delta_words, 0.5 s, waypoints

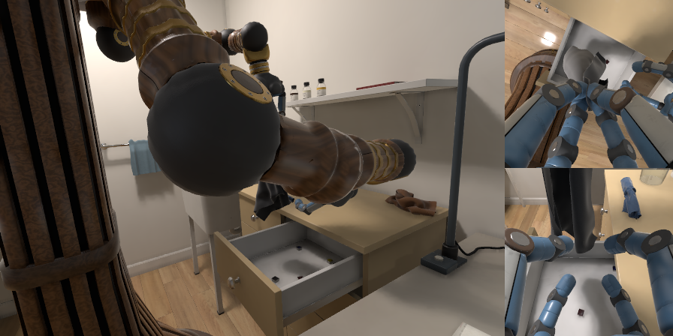R 139 209 716, -46 41 79, 76 65 10, 60, tips 0 -40 179, 40 0 179, 0 40 179, -39 0 179. L 55 40 816, 12 99 6, 98 -13 17, 0, tips 0 9 181, 12 -1 181, 2 -10 184, -12 2 182. Base. Camera 494, -1 18 98, 100 7 0

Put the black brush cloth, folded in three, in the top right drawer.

R left 18 down 2 near 7 tipaway 0 close 13t500505500i495500500m500494499r506500499 L right 0t500482489i476501485m498528484r525498484
